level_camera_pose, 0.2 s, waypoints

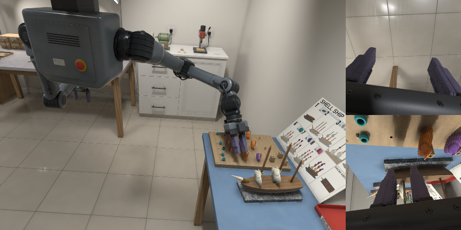R 330 574 698, 22 77 -60, 94 0 35, 27. L -621 720 1369, 0 100 0, -97 0 25, 94. Base. Camera 1430, 3 51 86, 100 -6 0
R583644425522577440594500535027 L345680592500600500403500525094 B500500500

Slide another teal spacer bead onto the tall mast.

R573647432527577442590500543027
